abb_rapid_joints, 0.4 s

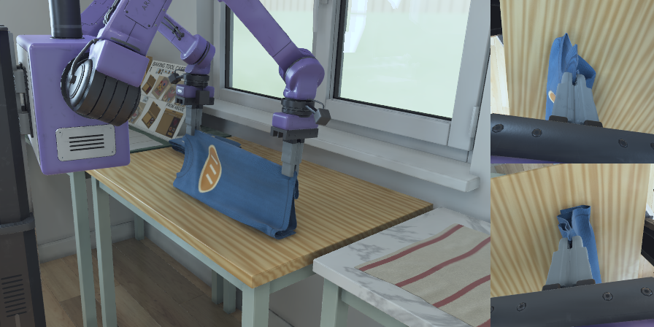R joints 155 -8 -9 114 27 -55 -100, 443 -278 928, -8 -2 -100, -98 -18 8, 4. L joints 137 32 51 123 -34 -75 10, 370 97 939, -8 -1 -100, 98 18 -8, 4. Torso joints 695. Base. Camera -106 -1081 1243, 46 84 -30, 88 -47 2
T_ROB_R: MoveAbsJ [155.4,-7.8,-8.9,114.2,27.5,-55.3,-100.3], vmax, fine, tool0;
T_ROB_R: g_MoveTo 3.8;
T_ROB_L: MoveAbsJ [136.6,31.5,50.8,123.1,-33.8,-75.4,9.8], vmax, fine, tool0;
T_ROB_L: g_MoveTo 4.1;
Set_torso [694.8];
Set_base [0.0,0.0,0.0];

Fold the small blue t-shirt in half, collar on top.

T_ROB_R: MoveAbsJ [146.2,-8.4,-8.8,104.6,28.2,-61.9,-95.3], vmax, fine, tool0;
T_ROB_R: g_MoveTo 4.7;
T_ROB_L: MoveAbsJ [129.4,31.4,50.2,116.0,-32.0,-77.3,4.2], vmax, fine, tool0;
T_ROB_L: g_MoveTo 4.8;
